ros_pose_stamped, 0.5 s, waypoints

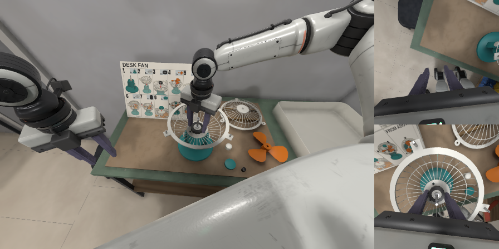R 426 -183 167, 0 0 -100, -79 -61 0, 54. L 386 156 221, 0 0 -100, 7 -100 0, 49. Base. Head -21 51. Camera 140 -27 580, 58 -22 -78, -36 -93 0
right_pose: {position: {x: 0.4263, y: -0.1832, z: 0.1670}, orientation: {x: -0.898, y: 0.440, z: 0.001, w: 0.002}}
right_gripper: {position: 0.0539}
left_pose: {position: {x: 0.3865, y: 0.1561, z: 0.2208}, orientation: {x: 0.999, y: 0.036, z: 0.001, w: 0.000}}
left_gripper: {position: 0.0486}
base: {forward: 0.0000, left: 0.0000, turn_left: 0.000}
head: {pan: -0.367, tilt: 0.895}

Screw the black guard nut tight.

right_pose: {position: {x: 0.4272, y: -0.1830, z: 0.1669}, orientation: {x: -0.879, y: 0.476, z: 0.000, w: 0.001}}
right_gripper: {position: 0.0440}
left_pose: {position: {x: 0.3872, y: 0.1560, z: 0.2206}, orientation: {x: 0.999, y: 0.036, z: 0.001, w: 0.000}}
base: {forward: 0.0001, left: -0.0001, turn_left: 0.000}
